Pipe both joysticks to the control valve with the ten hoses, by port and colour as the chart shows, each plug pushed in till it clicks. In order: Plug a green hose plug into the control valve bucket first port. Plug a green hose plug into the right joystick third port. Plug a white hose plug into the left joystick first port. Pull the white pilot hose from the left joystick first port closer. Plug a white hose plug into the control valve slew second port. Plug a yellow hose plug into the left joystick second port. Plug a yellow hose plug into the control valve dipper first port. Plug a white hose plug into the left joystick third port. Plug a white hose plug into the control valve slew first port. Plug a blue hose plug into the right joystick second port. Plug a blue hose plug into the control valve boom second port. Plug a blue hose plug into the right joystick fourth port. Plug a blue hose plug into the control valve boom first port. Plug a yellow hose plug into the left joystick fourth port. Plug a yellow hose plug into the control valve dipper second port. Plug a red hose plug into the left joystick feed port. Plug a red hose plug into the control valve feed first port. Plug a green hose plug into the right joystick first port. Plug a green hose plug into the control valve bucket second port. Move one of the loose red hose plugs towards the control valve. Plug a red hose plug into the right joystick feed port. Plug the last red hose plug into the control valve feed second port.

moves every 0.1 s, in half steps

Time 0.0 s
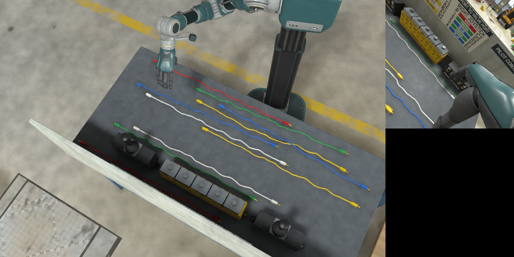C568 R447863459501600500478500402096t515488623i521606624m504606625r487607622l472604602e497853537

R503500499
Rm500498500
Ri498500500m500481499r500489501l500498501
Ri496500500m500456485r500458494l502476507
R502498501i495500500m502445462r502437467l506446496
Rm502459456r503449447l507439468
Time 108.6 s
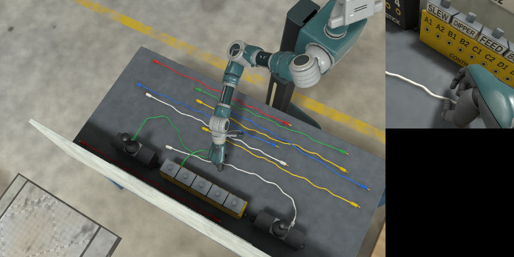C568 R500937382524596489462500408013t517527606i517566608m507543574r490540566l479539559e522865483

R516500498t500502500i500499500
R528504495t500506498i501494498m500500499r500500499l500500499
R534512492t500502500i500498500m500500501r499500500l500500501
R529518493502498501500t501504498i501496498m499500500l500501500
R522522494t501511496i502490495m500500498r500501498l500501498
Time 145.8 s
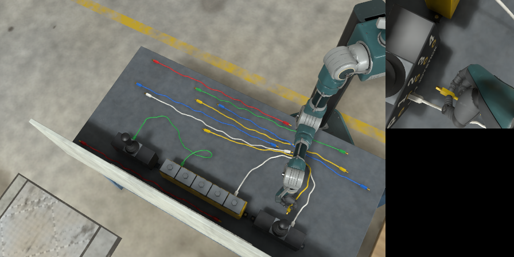C568 R571931326545569443439571536000t519535606i518557608m506544563r490542556l479541552e595903419

R492500492497492501500
R484502482496484500500
R479504474
R480502470
R486498472500498500500
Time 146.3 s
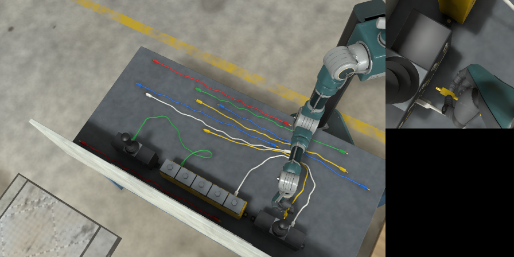C568 R567932321550567445437571531000t519535606i518557608m506544563r490542556l479541552e591901415

R489498480
R491498485
R493498491
R495498491
R497498492
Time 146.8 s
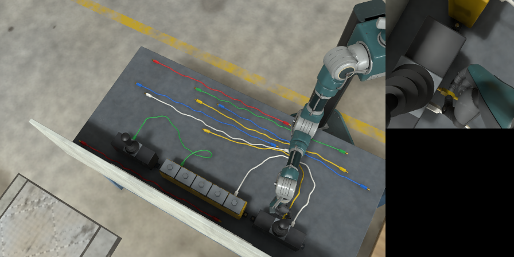C568 R565932317550568446437571530000t518535606i518557608m506544563r490542556l479541552e589899411

Rt502521485i505478483m500501500r500501499l500500499
hold
hold
hold
hold
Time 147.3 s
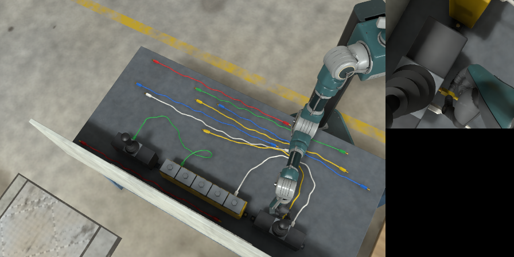C568 R565932316550568446437571530001t518535606i519557608m506545563r490543555l478541551e589899410

hold
hold
hold
R499496497
R497496497501502498500
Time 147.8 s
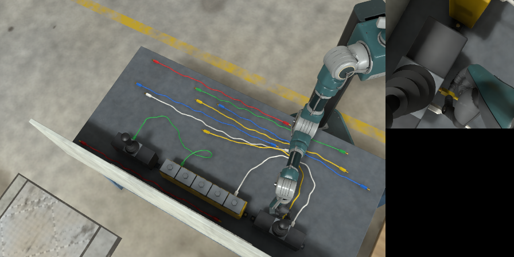C568 R565932316550568446437571530001t518535606i519557608m506545563r490543555l478541551e589899410

R495496491506504496500
R494496489509506495500
R493494486509508495500
R493494486509508495500
R492494484509508493500
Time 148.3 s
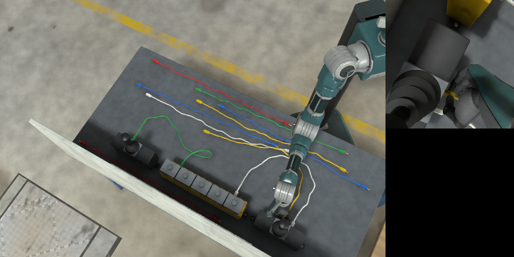C568 R564931315550569448442571539001t516536606i519558608m506545563r490543555l478541551e588896405

R492494484509506495500
R491494485509502495500
R496496490508498497500
R497496492503498499500
hold
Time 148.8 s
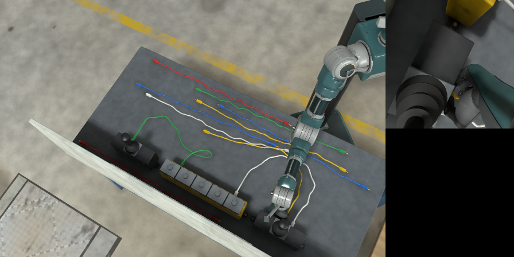C568 R564931314552571453445570545001t515536605i519558609m506545563r490543555l478541551e587893400

hold
R499498497491496505500t503513493i502486491e494506515
R501498503483492510500t500501499i500498499
R502500505480490511500t499499500i499501500
R505500509481492509500t500498500i498502500
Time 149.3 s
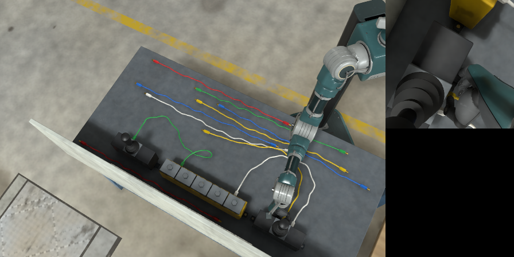C568 R563931314551569448440571535002t515535606i519558609m506545563r490543555l478541551e587896405

R507502509489494506500t500497500i499502500
R507500509t500497500i500503500
R508500508t500492501i499508499m500499504r500499502l500499501
R508498508t501492501i499507499m500498507r500498506l501498505
R507488509t502496500i499504499m500498508r500499505l500499504
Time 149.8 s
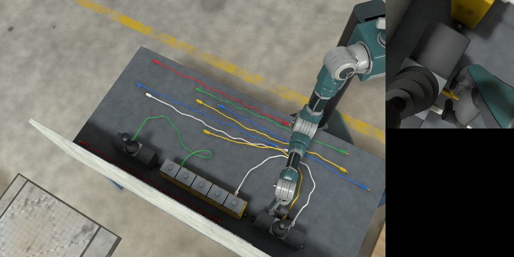C568 R565931315550568446437571530013t515527606i518566608m506544567r490541558l478540552e588898409

R505476515t502500500m500500506r500499507l501498504
R501464529t501502500m500500504l500499504
R495454543499502502500r500499504l501500504
R480456563500508504500m500500502r500500502
R465464578503518508500
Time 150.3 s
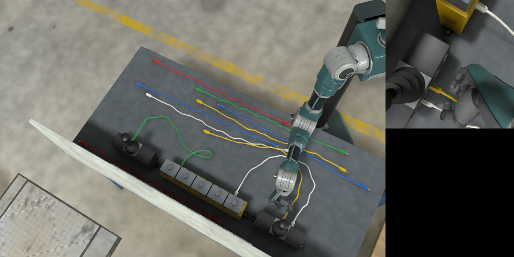C568 R563922324548568445437570532013t517527606i518567607m506543574r490540565l479539559e587900415

R451478586507526509500l500500501
R443490584510532513500e486508548
R441496584512534514500e485506546
R439498583512534514500e487504542
R439500583512534512500e489502537
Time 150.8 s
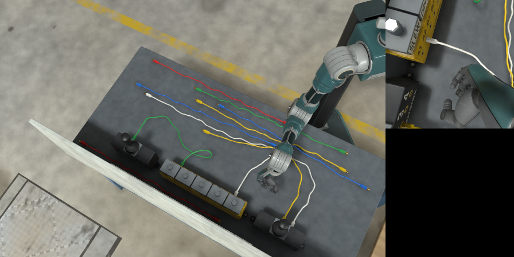C568 R546920346523577441442560555013t517528606i518567607m506543574r490540566l479539560e585903428

R439500583512534512500e488500534
R441498584515534511500e488498529
R441498584515536511500e485498526
R439498583516536509500e482496523
R439498583515534506500e481494520
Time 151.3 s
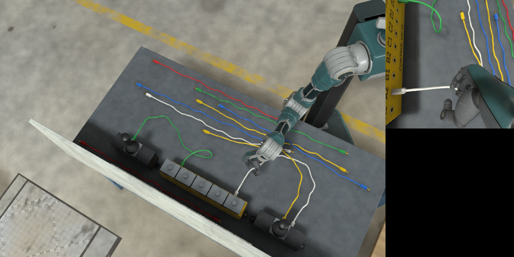C568 R528920368497585448458546578013t517527606i518567607m506543574r490540566l479539560e581902436

R437498582517534507500e502500494
R437500582517534507500e526506463
R442502582517536505500e525504452
R442502582518536503500e506498459
R440500581518534503500e485492468
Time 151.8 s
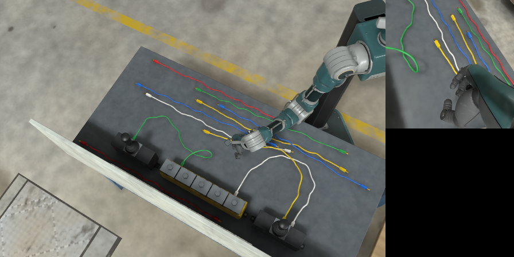C568 R512921388481591463481533592013t517527606i518567607m506543574r490540566l479539560e584903430

R438500580519534501500e473488478
R437502582519536501500e468484473
R438506580517536501500e470480459
R444524576518534499500e473476445
R450542568519534497500e473472441
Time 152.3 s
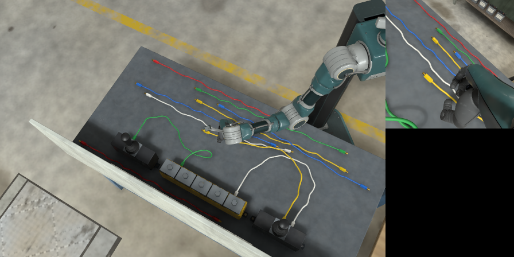C568 R493923412472595488514516598013t517527606i518567607m506543574r490540566l479539560e577898421

R465556548517534496500e471468440
R480560526517534496500e469464446
R492550508515530495500e466466462
R497534501512524497500
R502516501
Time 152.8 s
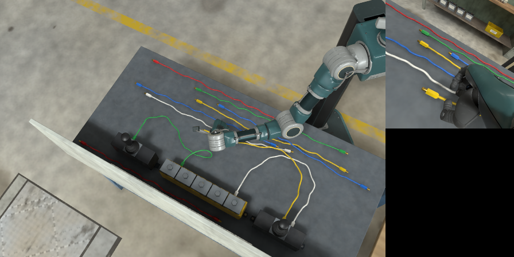C568 R488936420476597508540503592013t517527606i518567607m506543574r490540566l479539560e570891409

R504506502503504499500
hold
hold
R500498500
hold
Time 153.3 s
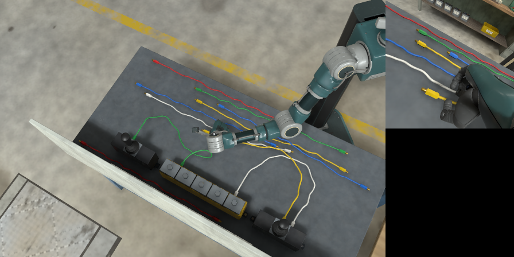C568 R488938420477597511543500590013t517527606i518567607m506543574r490540566l479539560e569890409

R494498504t500501500i500499500
R482500507t501505498i501495498m500500498r500500499l500500499
R472504510t500502500i500499500m500500499r500500501l501500500
R470512509t501505498i501495498m500500498r500500498l500500498
R478518506t500498501i499501501m500500501r500500501l500500501
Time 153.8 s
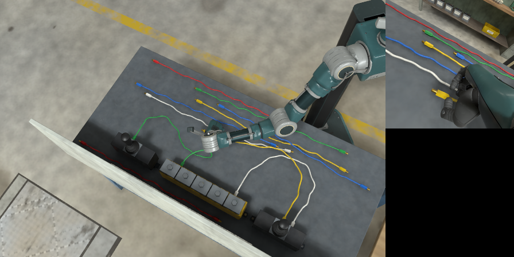C568 R482940421477597511543500590006t518532605i518563606m506543573r490540565l479539559e564887410

R490520504499498502500
R494516498
R495508487
R493502486
R499504493
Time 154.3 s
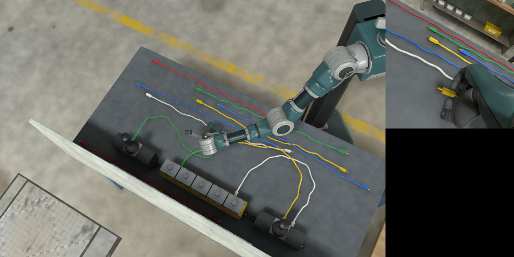C568 R479943419476596511542501591010t517529606i518565608m506543574r490540566l478539560e560884410

R504504502
hold
R503498503
hold
hold
R504500502
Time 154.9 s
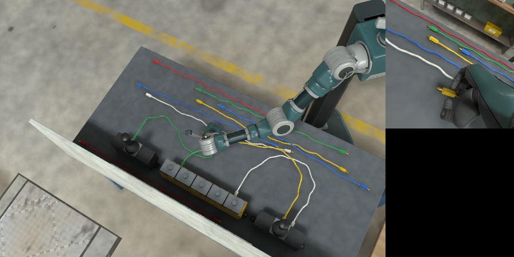C568 R479944419476597510542501591010t517529606i518565608m506543574r490540566l478539560e560884410

R506502502501500498500
R505504504
R503504503
R504504502
R502504501
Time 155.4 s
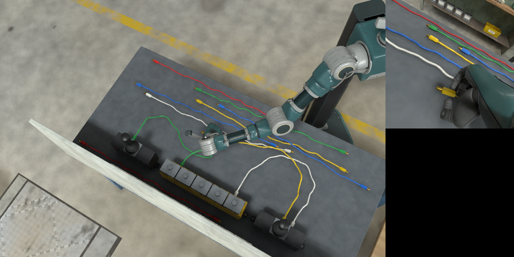C568 R480945419477597511542500591010t517529606i518565608m506543574r490540566l478539560e560884410

R502504501
R504506502
R504498502
hold
Rt500500501
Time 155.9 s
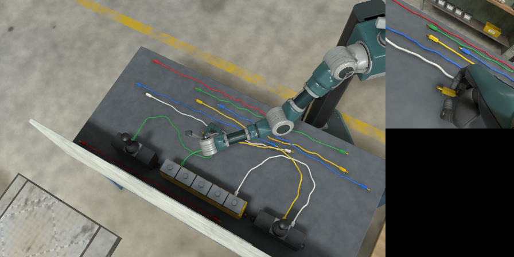C568 R480945419477597511542500591010t517529606i518565608m506543574r490540566l478539560e560884410

hold
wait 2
Rt500505500i501495500
hold
R503498503497502501500i501495500
R503498503497502503500i500495500
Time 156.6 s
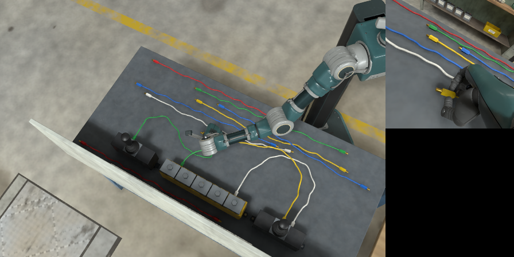C568 R480945419477597510543501590004t518533607i518561608m506543574r490540566l478539560e560884410

R503498503497500503500t500501498i500496498r500500499l501500499
Rt501511493i502488493m500500498r500500497l501500497
Rt502520487i504482487m500500497
Rt503522487i504481487m500500497r500500497l501500497
Rt503523487i505479487m500500497r500500497l501500497
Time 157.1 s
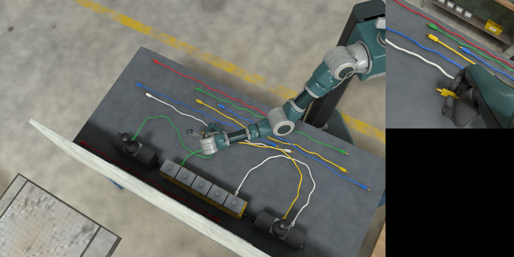C568 R480945420476597509543503590001t518534605i519558606m506543571r490540563l479539557e561885411

R502498501t503523486m500500497r500500497
Ri505479486m500500497r500500497l500500498
Ri505479485m500500497r500500497l500500498
hold
Rm500500497r500501498l500501498
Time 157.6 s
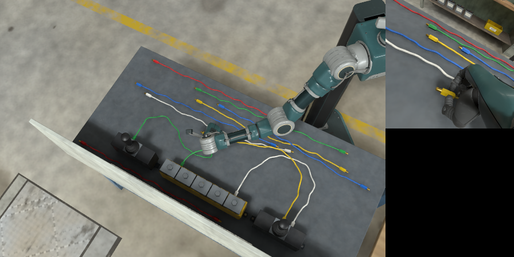C568 R480944420476597509543503590000t518535606i518558608m506543567r491540559l479539553e561885410

hold
hold
R502494501m500501498r499501499l500501499
R502484501
R504468502497490501500
